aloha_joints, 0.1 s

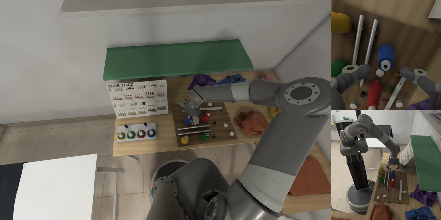R joints -23 59 45 110 -78 49 17, 308 432 131, 0 -1 -100, 18 98 -1, 53, tips 0 -39 162, 30 124 157, 0 37 165, -30 122 159. Torso joints 929. Base. Head 59 64. Camera -28 210 976, 23 37 -90, 86 -52 0
[-0.405, 1.031, 0.790, 1.925, -1.368, 0.856, 0.294, 0.35, 0.000, -0.039, 0.162, 0.030, 0.124, 0.157, 0.000, 0.037, 0.165, -0.030, 0.122, 0.159, 0.929, 0.000, 0.000, 0.000, 1.028, 1.118]

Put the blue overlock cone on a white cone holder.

[-0.422, 1.055, 0.768, 1.912, -1.385, 0.839, 0.313, 0.35, 0.000, -0.039, 0.162, 0.030, 0.125, 0.158, 0.000, 0.037, 0.165, -0.030, 0.125, 0.156, 0.928, 0.000, 0.000, 0.000, 1.025, 1.118]
